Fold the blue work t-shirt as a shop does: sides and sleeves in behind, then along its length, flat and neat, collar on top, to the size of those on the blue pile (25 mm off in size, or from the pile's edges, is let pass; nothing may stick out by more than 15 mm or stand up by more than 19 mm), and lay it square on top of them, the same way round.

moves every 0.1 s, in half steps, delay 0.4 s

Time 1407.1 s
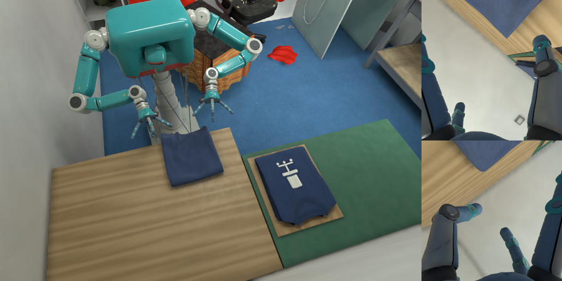C560 R432740398537538415525408470040t500474623i597500608m500527623r404500608e340731437 L505741424506533406502594534126t500573624i596500608m500427623r404500608e557718520

R500498510500498500500t500486500m500514500 L497500509
R497500519498496498500t500479500m500521500 L494500515498502500500m500505500
R495504523497496496500t500475500m500526500 L489502520m500501500
R495506531497494496500t500473500m500528500 L486506526498502500500t500491502i498500502m500514503r502500502
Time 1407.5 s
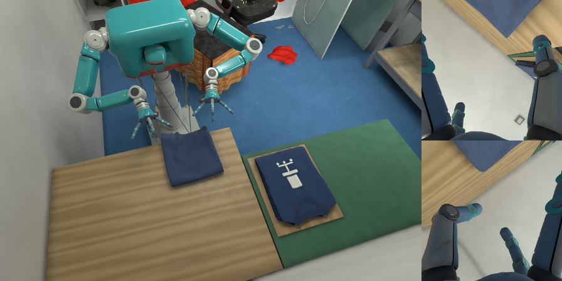C560 R432740398537538415525408470040t500473623i597500608m500527623r404500608e341731437 L505741424506533406502594534126t500573624i596500608m500427623r404500608e557718520

R496508539497492496500 L483510533498502498500t500498500i501500500m500501500r500500501
R495512545497492496500t500490499 L482514539496504499500t500492501i498500501m500513502r502500502
R493516548497492494500e480518517 L480516539496504501500t500503499i500500499m500496499r499500500
R493520550497490492500e477518520 L480518539496504501500i501500499m500495498
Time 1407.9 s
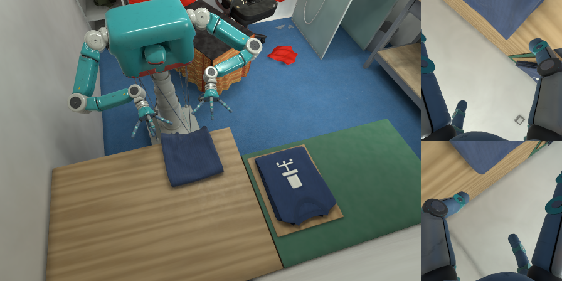C560 R431741402540536416525407472088t500448624i597500608m500550624r404500608e339732438 L503741427505533406503594533121t500567624i596500608m500433624r404500608e557720522

R495520547497488494500 L478520540496504499500
R495522547495488495500 L480524539496504499500t500502499e496524525
R495526547495490495500 L481526537494504501500i503500497e496522527
R496528543497490494500 L481526535494504501500
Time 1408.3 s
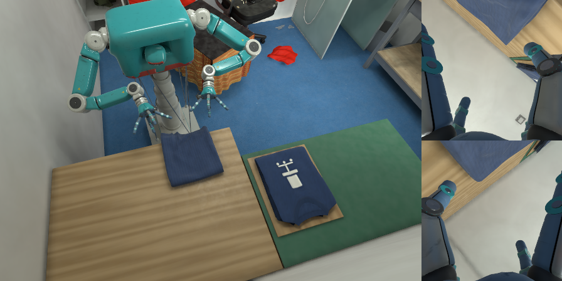C560 R430745411547532418523406476117t500434623i597500608m500565624r404500608e335736441 L499745435502530405504595530109t500563624i593500611m500440625r405500610e557724526

R496528541495490495500 L481528535496504499500
R496530539493492495500 L481530533494504499500i503500497
R498534539493494495500 L480532531492506499500
R498538539493496497500e492526529 L482536529492506499500
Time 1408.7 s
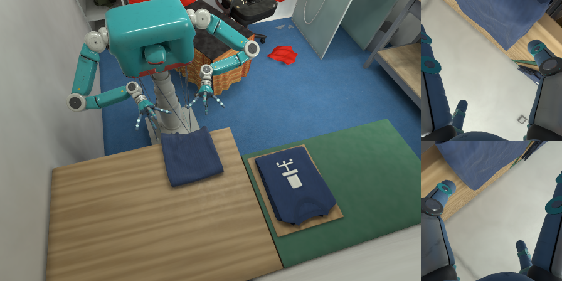C560 R430751423556527422520404481118t500434623i597500608m500566624r404500608e329742448 L494752444499526403505596526118t500566623i594500610m500434623r404500608e556731533

R497540537493496497500 L482540529494504499500
R499542533493494497500 L483542525494504499500
R500544528493494497500 L483540521492504499500e483526523
R501546522493496497500 L488542516492502499500e483524519
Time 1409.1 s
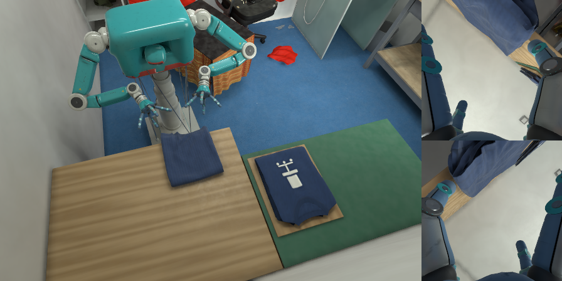C560 R429758430560522423518403486118t500434623i597500608m500566624r404500608e327746454 L490759450496522403507597522118t500566623i594500610m500434623r404500608e554736539

R502544516493498497500 L489542510492502499500
R502540512493498497500 L491538507492502499500
R501536510493498497500 L493534505494502499500
R503530506493500497500e507510509 L496528503495500497500
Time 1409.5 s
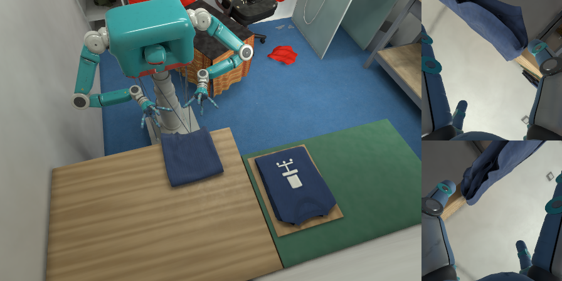C560 R429768437563517424517402492118t500434623i597500608m500566624r404500608e325751461 L487768455493517402509598516118t500566623i594500610m500434623r404500608e550743545

R503524504496500499500 L496522501496500499500
R502514502 L498514500
R500508500498500500500 L498508500498500500500
hold
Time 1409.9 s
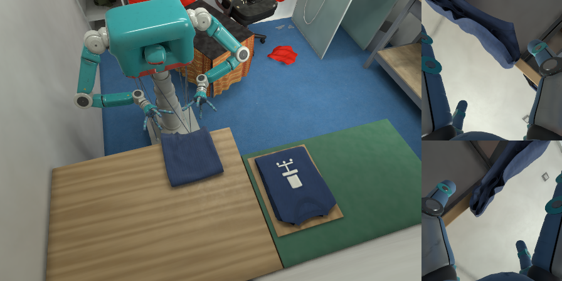C560 R430777439564512424514401497118t500434623i597500608m500566624r404500608e325755466 L485777457492512401510599511118t500566623i594500610m500434623r404500608e546748548

hold
hold
hold
hold
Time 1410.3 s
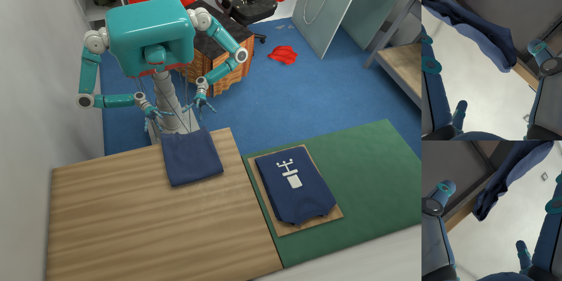C560 R430780439564510424514401499118t500434623i597500608m500566624r404500608e327756467 L485780457492510401511599509118t500566623i594500610m500434623r404500608e544750549

L502496500
hold
hold
hold
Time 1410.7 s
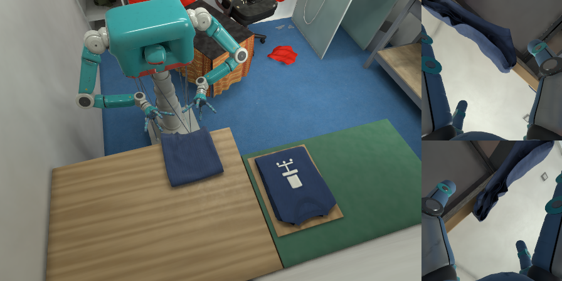C560 R430780439564510424514401499118t500434623i597500608m500566624r404500608e327756467 L485780457492510401511599509118t500566623i594500610m500434623r404500608e544750549

L500498500500500498500
R500498500 L500500498
R502500498498500500500 L499500496500500498500
R503500493496500501500 L499502492498500498500
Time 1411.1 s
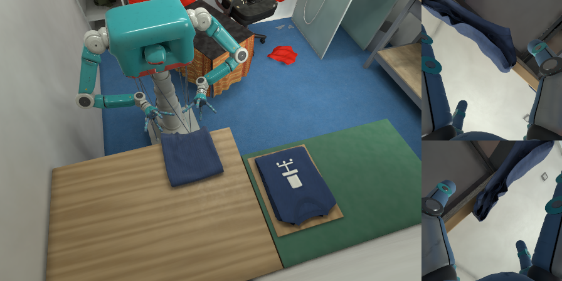C560 R430780439564510424514401499118t500434623i597500608m500566624r404500608e327756467 L485780457492510401511599509118t500566623i594500610m500434623r404500608e544750549

R503500493496500503500 L499502490497500496500
R503500493496500503500 L500502490499500496500
R503500493 L500502490499500496500
R503500493498500502500 L500502490497500496500
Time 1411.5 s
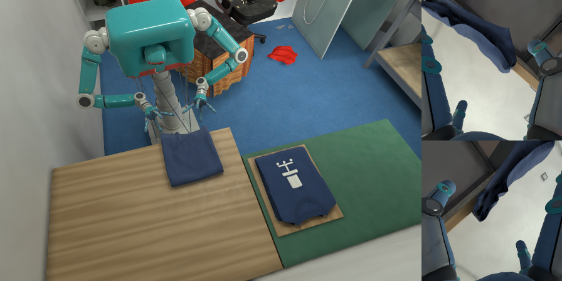C560 R430781439564509424514401500118t500434623i597500608m500566624r404500608e327756467 L485781456493509401512599509118t500566623i594500610m500434623r404500608e544750549

R503500491496500503500 L499502490497500496500
R503500491496500503500 L499502490499500496500e500500486
R503500493496500503500 L500502490499500496500
R505500493496500503500 L503502491497500496500
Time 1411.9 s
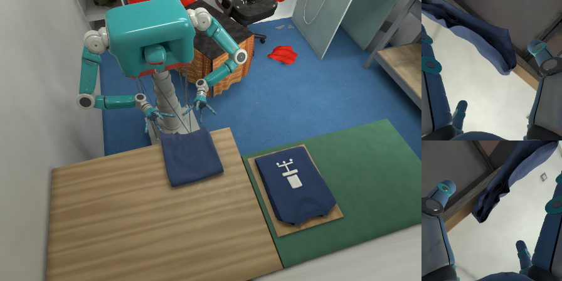C560 R431781437564508424516401502118t500434623i597500608m500566624r404500608e328756466 L485782453493508401515599507118t500566623i594500610m500434623r404500608e543751547

R505500491496500501500 L501502492497500496500
R503500491496500501500 L500500490499500496500
R503500491496500503500 L500500490499500496500
R503498493496500503500 L500500490497500496500
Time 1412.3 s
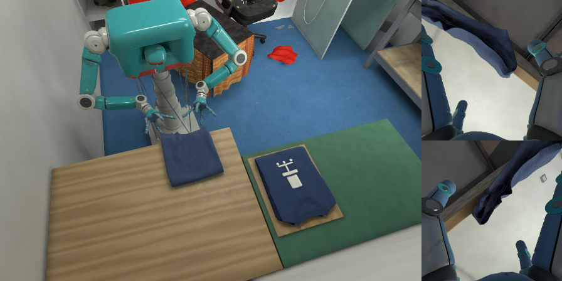C560 R432782435564507423518402505118t500434623i597500608m500566624r404500608e329757465 L485783451493507400518598506118t500566623i594500610m500434623r404500608e542752544

R503498493496500503500 L500500490497502496500
R503500491496500503500 L500500490497502496500
R505500491 L500500490499500496500
R505498491498500500500 L500500490
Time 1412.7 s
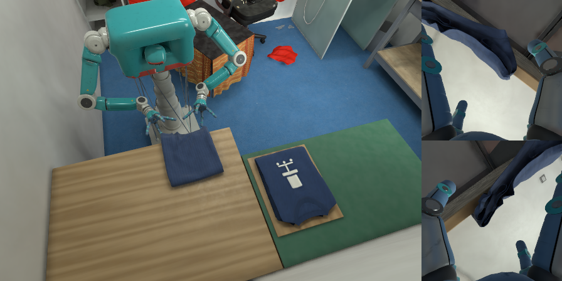C560 R433782433564506423519402508118t500434623i597500608m500566624r404500608e330756464 L485783449493507400520598505118t500566623i594500610m500434623r404500608e542752543

R503496491496500501500 L500498490500500498500
R503498491496500503500 L502498490497500496500
R505498491 L502498490
R505498491 L500498490
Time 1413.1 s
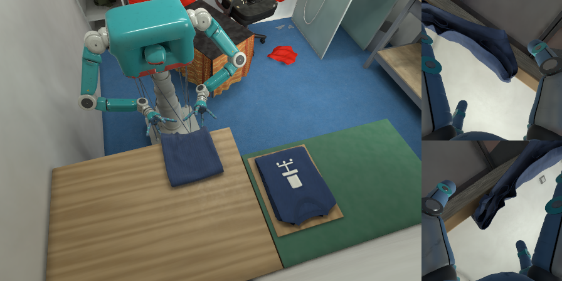C560 R434782431564506423520403510118t500434623i597500608m500566624r404500608e331756464 L485784446493506400523597504118t500566623i594500610m500434623r404500608e541752541

R503498491498500500500e506494489 L500498490
R503498491e506494489 L502498490500500498500
R503498491 L502498490
R505498491 L503496491
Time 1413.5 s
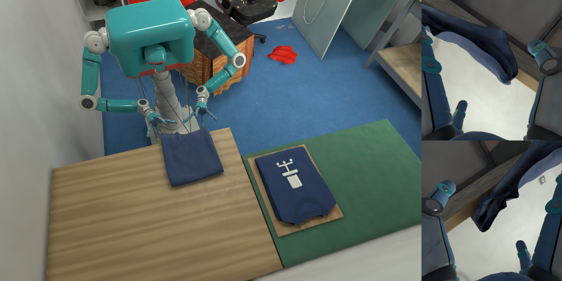C560 R434782429564505423521403512118t500434623i597500608m500566624r404500608e332756463 L486784444493505400525597503118t500566623i594500610m500434623r404500608e541752540

R505496491 L501496492
R503496491 L502498490
R502498490 L502498490
R502498490498500500500 L502496490
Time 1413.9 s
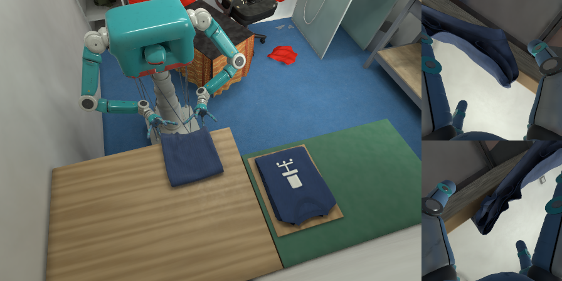C560 R435782427563504423522403512118t500434623i597500608m500566624r404500608e333755461 L486784441493505400525597503118t500566623i594500610m500434623r404500608e540752538

R505498491 L500496490498500498500
R505498491 L500498490
R503496491 L502498490
R503496491 L502498490e502496488
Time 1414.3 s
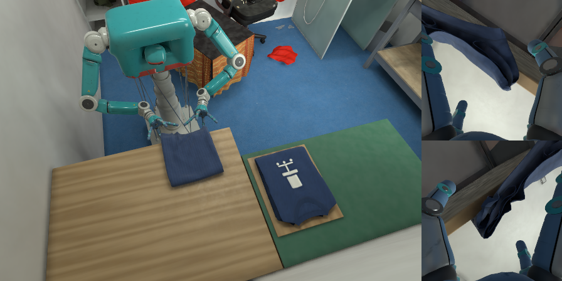C560 R436782424564504423522403513118t500434623i597500608m500566624r404500608e334755460 L487784439493505400525597503118t500566623i594500610m500434623r404500608e540752537

R504498489 L501498492
R504498489 L503498491
R503498491498500500500 L502498490
R503498491 L502496490
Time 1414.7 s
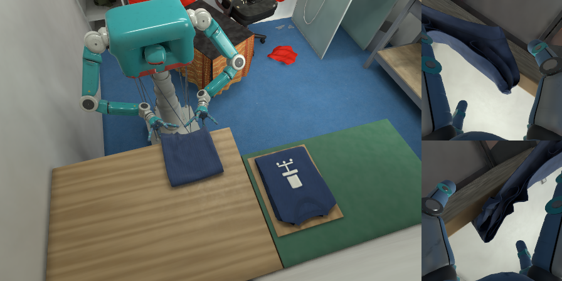C560 R437782422564504423522403513118t500434623i597500608m500566624r404500608e335755459 L488784436493504400526597502118t500566623i594500610m500434623r404500608e539752535

R505496491 L502496490
R505496491 L502498490500500498500
R505498491 L503498491
R502498490 L503498491
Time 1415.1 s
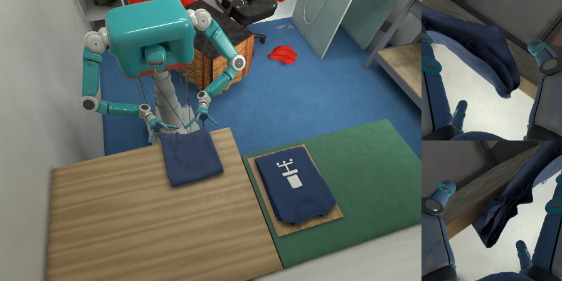C560 R438782420564503423522403514118t500434623i597500608m500566624r404500608e336755458 L488784434493504400526597502118t500566623i594500610m500434623r404500608e539752533

R503498491 L503498493
R501498496498500500500 L501498496
L500496498
R500496500
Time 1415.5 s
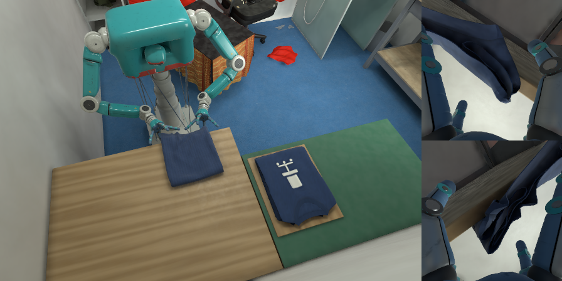C560 R439782418564503423522403514118t500434623i597500608m500566624r404500608e337754458 L489784432493504400527596502118t500566623i594500610m500434623r404500608e539752531

hold
hold
Rt500504500m500498500 Lt500496500i502500498m500504500
Rt500513500m500489500 L500496502498500500500t500488500m500512500
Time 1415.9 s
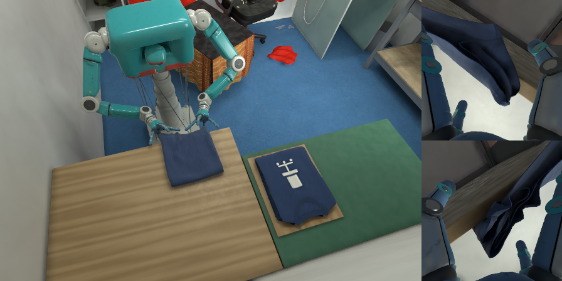C560 R439782417564503423522404515118t500434623i597500608m500566624r404500608e338754457 L489784431493504400527596502118t500566623i594500610m500434623r404500608e539752531

R498494500502500500500 L500494502m500512500
Rt500509500m500490500 L500494502500500502500t500491500m500512500
R500492502t500505500m500490500 L500492500t500495500m500512500
R500492502502498498500m500489500 L500492500500500502500t500496500m500512500
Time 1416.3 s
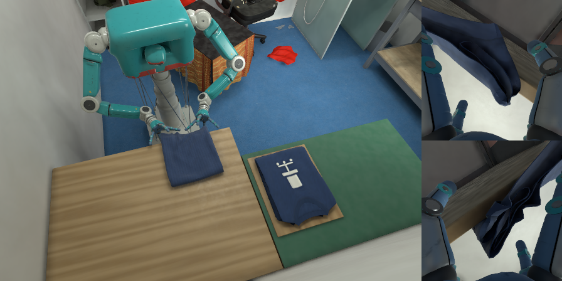C560 R439782417564503423522404515114t500436623i597500608m500564624r404500608e338754457 L489784431493504400527596502114t500564623i594500610m500436623r404500608e539752531

R500492500t500504500m500489500 L500492502t500495500m500512500
R500494500t500506500m500489500 L500492502500500502500t500493500m500512500
R500494502502500500500t500508500m500488500 L500492502t500492500m500512500
R500494502t500508500m500488500 L500492500498500502500t500492500m500510500
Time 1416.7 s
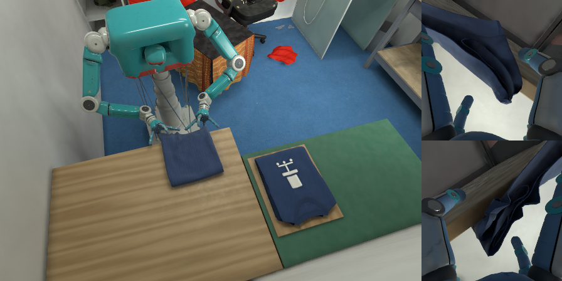C560 R439781417564503423521403514089t500448623i597500608m500551624r404500608e337754457 L489783431493503400526597501087t500552623i594500611m500452623r404500608e539751531

R500492502502500498500t500508500m500494500 L500492500t500490500m500505500
Rt500511500m500494499 L498492502500502502500t500488500m500504500
R500494502t500506500m500497499 L498492502t500497499m500504499
R500492502t500508498i499500501m500485496r501500502 L500492500500500502500t500488496i501500499m500521493r503500503
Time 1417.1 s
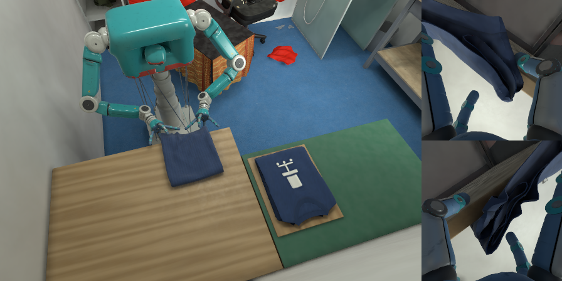C560 R439780417564504423521403512069t500455623i597500608m500538624r404500608e337753457 L489782431493503400524597501066t500544623i594500611m500465623r404500608e540751531

R500492500502500500500t500503500i499500500m500498500r499500500e501494494 L500492500t500497500i502500498m500501500r500500501
R500494500t500508498m500491497r501500501e501494494 L500492502500500502500t500487497i501500499m500514495r503500502
R498494500502500498500t500518494i498500502m500479491r504500504e500498498 L500492502500500502500t500501502i502500498m500490503r499500499
R498494500t500501500i503500497m500504501r500500499 L498492500500500502500
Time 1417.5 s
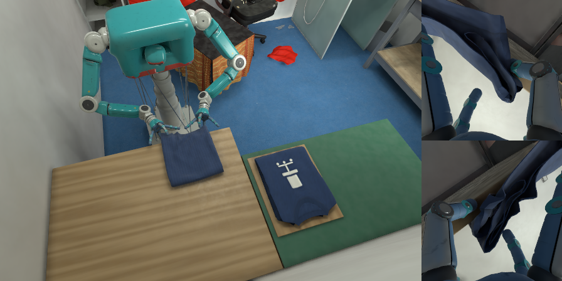C560 R439779417564504423520403512052t500465623i597500608m500531623r404500608e336753457 L489780431492503400523597501050t500535623i594500611m500471623r404500608e540751531

R500492502t500495502i503500497 L498492500500500502500
R500492502502500500500m500515505r497500497 L500492500i502500498
R500492500i503500497 L500492500500500502500
R500494500 L500492500r498500498
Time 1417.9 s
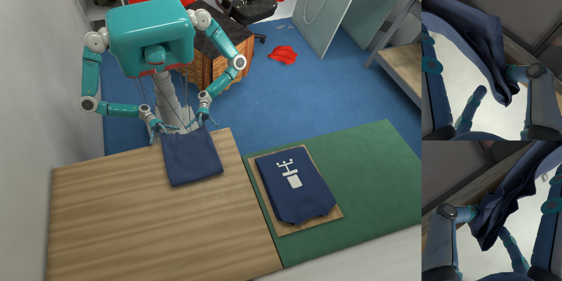C560 R439778417564504424519402510023t500479620i593500612m500515618r407500611e336752456 L489779431492503400521598502035t500527622i593500612m500478621r407500611e540750531

R500494500502500498500 L500492500i502500498
R500492502 L500492500502500502500
R500492502 L500492500
R500494500502502500500 L500492500500500502500
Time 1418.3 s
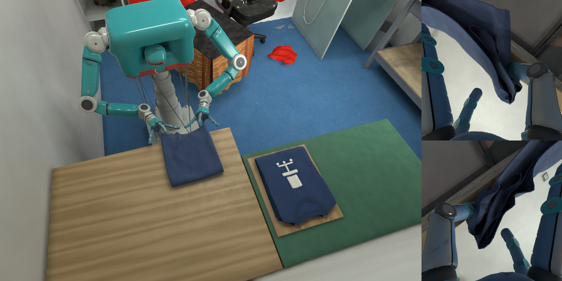C560 R439777417564505424518402509045t500470623i593500611m500529623r404500608e336752456 L489778431492503400520598502046t500530623i591500613m500470623r405500610e541750531

R502494500 L500492500i504500497
R502492502502500498500 L500492500500500502500
L500492500
Li503500497
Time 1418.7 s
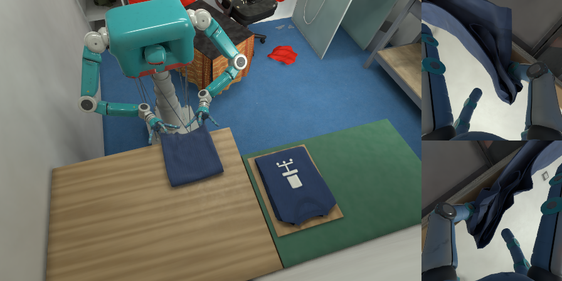C560 R440777417564505424517402508046t500470623i593500611m500529623r404500608e336752456 L489777430492504400519598503046t500530623i590500614m500470623r405500610e541749531

R498496500 Li503500497
Li503500497
hold
hold
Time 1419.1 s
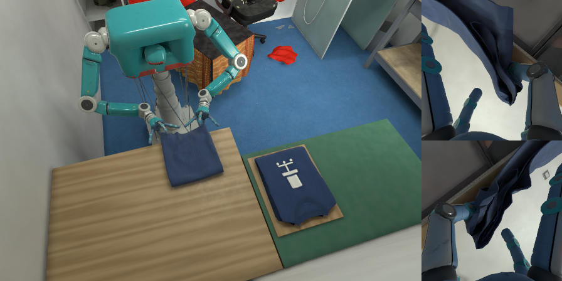C560 R440776417564505423516402507046t500470623i593500611m500529623r404500608e336752455 L489776430492504400518598503046t500530623i593500611m500470623r405500610e542749531

hold
hold
Rt500503500i503500497m500497500 Lt500496500i503500497m500503500
Rt500504500m500495500 Lt500494500m500505500
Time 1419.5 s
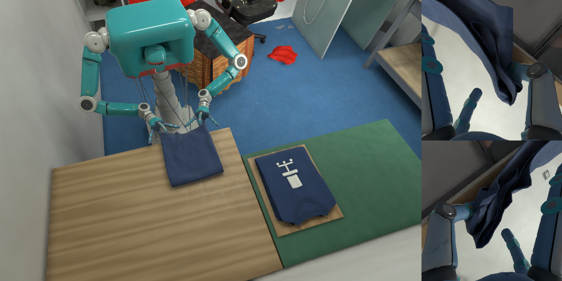C560 R440776416564505423516402507046t500470623i593500611m500529623r404500608e336752455 L489776430492504400518598503046t500530623i593500611m500470623r405500610e542749531

Rt500504500
Rt500504500m500495500 Lt500494500m500505500
Rt500504500m500495500 Lt500494500m500505500
Rt500504500m500495500 Lt500494500m500505500
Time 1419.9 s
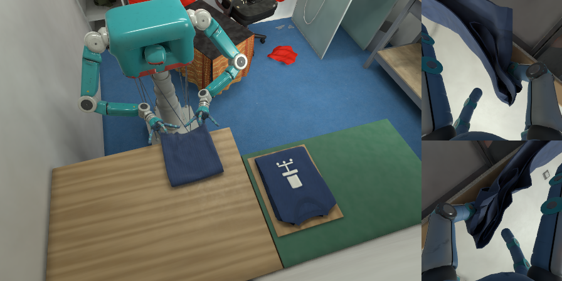C560 R440776416564505423516402507043t500471623i593500611m500528623r404500608e336752455 L489776430492504400518598503043t500528623i593500611m500471623r405500610e542749531

Rt500504500m500495500 Lt500494500m500505500
Rt500504500m500495500 Lt500494500m500505500
Rt500504500m500495500 Lt500494500m500505500
Rt500504500m500495500 Lt500494500m500505500
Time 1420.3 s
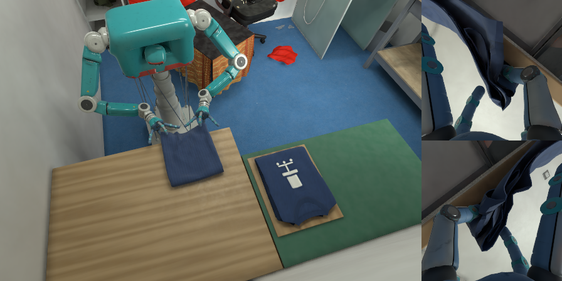C560 R440776416564505423516402507033t500476623i593500611m500523623r404500608e336752455 L489776430492504400518598503030t500521623i593500612m500477623r405500610e542749531

Rt500504500m500495500 Lt500494500m500505500
Rt500504500m500495500 Lt500494500m500505500
Rt500505500m500495500 Lt500494500m500505500
Rt500505500m500494500 Lt500494499m500506500
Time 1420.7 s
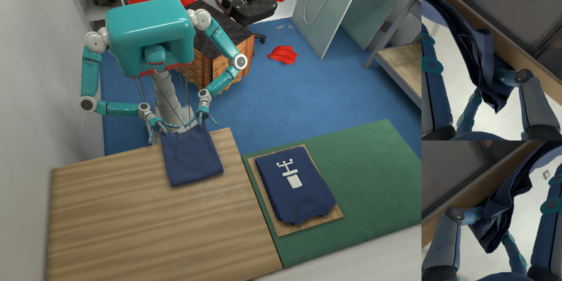C560 R440776416564505423516402507022t500481623i593500611m500517623r404500608e336752455 L489776430492504400518598503018t500514624i593500612m500483623r405500610e542749531

Rt500505500m500494500 Lt500493499m500506500
Rt500505500m500494499 Lt500492499m500507499
Rt500505500m500493499 Lt500492498m500509498
Rt500506500m500492501 Lt500490494i503500497m500514493r499500499
